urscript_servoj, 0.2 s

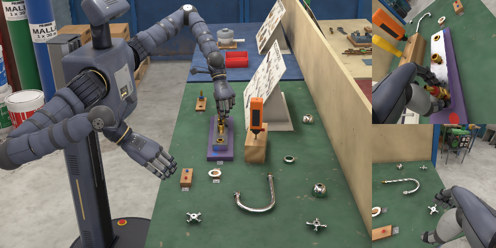R joints 127 113 -109 125 85 -65 48, 410 -424 174, 20 46 -86, 92 -40 0, 70, tips 15 4 125, 21 89 125, 4 89 125, -13 89 121, -27 90 109. L joints 125 55 -140 121 101 -27 -6, 456 175 65, 0 1 -100, -52 85 1, 38, tips 15 -21 125, 24 -73 125, 6 -73 125, -10 -40 66, -21 -39 59. Torso joints 657. Base. Camera 825 -1475 838, -27 86 -43, 96 28 -6
servoj([2.2201, 1.9775, -1.8981, 2.1885, 1.4767, -1.1282, 0.8355]) # right
rq_move(69) # right
set_thumb([0.015, 0.004, 0.125]) # right
set_index([0.021, 0.089, 0.125]) # right
set_middle([0.004, 0.089, 0.125]) # right
set_ring([-0.013, 0.089, 0.121]) # right
set_little([-0.027, 0.090, 0.109]) # right
servoj([2.1773, 0.9643, -2.4450, 2.1120, 1.7648, -0.4672, -0.1088]) # left
rq_move(155) # left
set_thumb([0.015, -0.021, 0.125]) # left
set_index([0.024, -0.073, 0.125]) # left
set_middle([0.006, -0.073, 0.125]) # left
set_ring([-0.010, -0.040, 0.066]) # left
set_little([-0.021, -0.039, 0.059]) # left
set_torso([0.657])
set_base([0.000, 0.000, 0.0000])

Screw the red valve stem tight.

servoj([2.2200, 1.9772, -1.8971, 2.1908, 1.4754, -1.1294, 0.8383]) # right
rq_move(68) # right
set_little([-0.027, 0.091, 0.109]) # right
servoj([2.1613, 0.9917, -2.4108, 2.1969, 1.3359, -0.5246, 0.4760]) # left
rq_move(154) # left
set_index([0.024, -0.073, 0.126]) # left
set_middle([0.007, -0.074, 0.125]) # left
set_ring([-0.010, -0.040, 0.065]) # left
set_little([-0.022, -0.039, 0.059]) # left
set_base([0.000, 0.000, 0.0002])
